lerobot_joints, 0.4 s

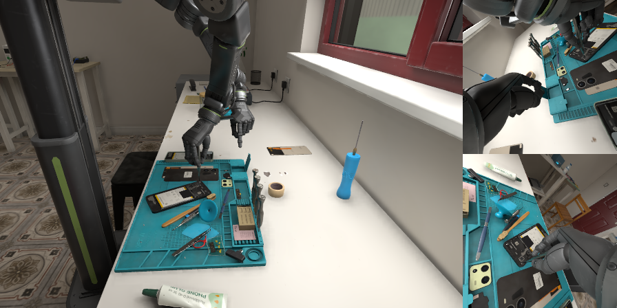R joints 64 28 -132 88 88 -65 -146, 279 -223 827, 2 3 -100, -86 -51 -3, 3, tips 12 32 104, 20 47 106, 5 48 105, -8 34 52, -18 34 47. L joints 59 -2 -121 53 114 -18 -44, 421 -119 842, -6 0 -100, -13 99 1, 0, tips 28 -65 79, 24 -89 104, 5 -33 54, -8 -32 49, -18 -31 46. Torso joints 923. Base. Camera 189 -866 1180, 25 86 -45, 96 -26 2
{"right_j1.pos": 64.1, "right_j2.pos": 28.2, "right_j3.pos": -132.5, "right_j4.pos": 88.0, "right_j5.pos": 87.7, "right_j6.pos": -64.7, "right_j7.pos": -145.8, "right_grip.pos": 4, "right_thumb_x.pos": 12.4, "right_thumb_y.pos": 31.6, "right_thumb_z.pos": 103.9, "right_index_x.pos": 20.1, "right_index_y.pos": 46.6, "right_index_z.pos": 105.6, "right_middle_x.pos": 5.5, "right_middle_y.pos": 47.6, "right_middle_z.pos": 105.3, "right_ring_x.pos": -7.9, "right_ring_y.pos": 34.5, "right_ring_z.pos": 51.7, "right_little_x.pos": -18.2, "right_little_y.pos": 33.5, "right_little_z.pos": 46.7, "left_j1.pos": 58.7, "left_j2.pos": -2.4, "left_j3.pos": -120.6, "left_j4.pos": 53.2, "left_j5.pos": 113.8, "left_j6.pos": -18.0, "left_j7.pos": -44.4, "left_grip.pos": 0, "left_thumb_x.pos": 27.7, "left_thumb_y.pos": -65.2, "left_thumb_z.pos": 79.1, "left_index_x.pos": 23.6, "left_index_y.pos": -89.1, "left_index_z.pos": 104.2, "left_middle_x.pos": 4.6, "left_middle_y.pos": -33.4, "left_middle_z.pos": 53.7, "left_ring_x.pos": -7.9, "left_ring_y.pos": -31.7, "left_ring_z.pos": 49.4, "left_little_x.pos": -18.2, "left_little_y.pos": -31.3, "left_little_z.pos": 46.2, "t1.pos": 923.4, "forward.pos": 0.0, "left.pos": 0.0, "turn_left.pos": 0.0}

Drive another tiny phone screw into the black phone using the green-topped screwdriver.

{"right_j1.pos": 63.0, "right_j2.pos": 28.3, "right_j3.pos": -131.3, "right_j4.pos": 86.9, "right_j5.pos": 87.0, "right_j6.pos": -65.3, "right_j7.pos": -146.2, "right_grip.pos": 0, "right_thumb_x.pos": 13.0, "right_thumb_y.pos": 35.6, "right_thumb_z.pos": 102.7, "right_index_x.pos": 20.2, "right_index_y.pos": 44.8, "right_index_z.pos": 105.5, "right_middle_x.pos": 5.4, "right_middle_y.pos": 46.4, "right_middle_z.pos": 104.9, "right_ring_x.pos": -8.0, "right_ring_y.pos": 34.5, "right_ring_z.pos": 51.6, "right_little_x.pos": -18.0, "right_little_y.pos": 33.6, "right_little_z.pos": 46.7, "left_j1.pos": 58.6, "left_j2.pos": -2.4, "left_j3.pos": -120.5, "left_j4.pos": 53.1, "left_j5.pos": 113.9, "left_j6.pos": -18.0, "left_j7.pos": -44.6, "left_grip.pos": 0, "left_thumb_x.pos": 27.7, "left_thumb_y.pos": -65.3, "left_thumb_z.pos": 78.9, "left_index_x.pos": 24.0, "left_index_y.pos": -92.3, "left_index_z.pos": 102.3, "left_middle_x.pos": 4.6, "left_middle_y.pos": -33.4, "left_middle_z.pos": 53.6, "left_ring_x.pos": -7.9, "left_ring_y.pos": -31.8, "left_ring_z.pos": 49.3, "left_little_x.pos": -18.1, "left_little_y.pos": -31.3, "left_little_z.pos": 46.1, "t1.pos": 923.7, "forward.pos": -0.2, "left.pos": 0.0, "turn_left.pos": 0.0}
